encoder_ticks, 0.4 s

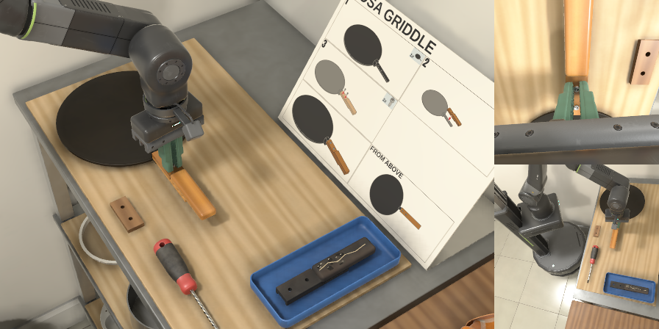R joints 30 39 82 0 59 80, 471 -318 61, 0 0 -100, -94 35 0, 8. Torso joints 418. Camera -215 -880 996, 58 35 -73, 52 -86 0
2395,2491,2981,2048,2721,2960,8,418

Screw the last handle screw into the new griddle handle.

2395,2492,2979,2050,2724,3363,23,418
